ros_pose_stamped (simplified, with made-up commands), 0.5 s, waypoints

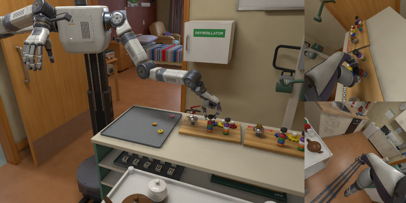R 624 20 448, 0 0 -100, 100 0 0, 96, tips 15 -12 123, 21 106 124, 4 106 125, -13 107 122, -28 104 102. L 427 737 118, 1 -1 -100, -1 -100 1, 28, tips 15 -25 124, 24 -69 125, 6 -69 125, -10 -40 59, -22 -41 52. Base. Camera 1474 485 640, -92 -5 -39, -4 100 -2
right_pose: {position: {x: 0.6243, y: 0.0205, z: 0.4479}, orientation: {x: 0.707, y: 0.707, z: 0.000, w: 0.000}}
right_gripper: {position: 0.0960}
right_thumb: {thumb_x: 0.0149, thumb_y: -0.0120, thumb_z: 0.1231}
right_index: {index_x: 0.0211, index_y: 0.1056, index_z: 0.1242}
right_middle: {middle_x: 0.0039, middle_y: 0.1063, middle_z: 0.1253}
right_ring: {ring_x: -0.0125, ring_y: 0.1067, ring_z: 0.1216}
right_little: {little_x: -0.0281, little_y: 0.1044, little_z: 0.1022}
left_pose: {position: {x: 0.4273, y: 0.7367, z: 0.1185}, orientation: {x: 1.000, y: -0.005, z: 0.005, w: 0.007}}
left_gripper: {position: 0.0285}
left_thumb: {thumb_x: 0.0148, thumb_y: -0.0251, thumb_z: 0.1242}
left_index: {index_x: 0.0239, index_y: -0.0686, index_z: 0.1251}
left_middle: {middle_x: 0.0062, middle_y: -0.0686, middle_z: 0.1250}
left_ring: {ring_x: -0.0097, ring_y: -0.0401, ring_z: 0.0588}
left_little: {little_x: -0.0217, little_y: -0.0410, little_z: 0.0522}
base: {forward: 0.0000, left: 0.0000, turn_left: 0.000}

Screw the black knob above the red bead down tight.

right_pose: {position: {x: 0.6245, y: 0.0208, z: 0.4478}, orientation: {x: 0.707, y: 0.707, z: 0.000, w: 0.000}}
left_pose: {position: {x: 0.4272, y: 0.7374, z: 0.1190}, orientation: {x: 0.951, y: 0.308, z: -0.001, w: 0.001}}
left_thumb: {thumb_x: 0.0145, thumb_y: -0.0251, thumb_z: 0.1242}
left_index: {index_x: 0.0239, index_y: -0.0691, index_z: 0.1251}
left_middle: {middle_x: 0.0062, middle_y: -0.0687, middle_z: 0.1250}
left_ring: {ring_x: -0.0097, ring_y: -0.0402, ring_z: 0.0635}
left_little: {little_x: -0.0206, little_y: -0.0387, little_z: 0.0595}
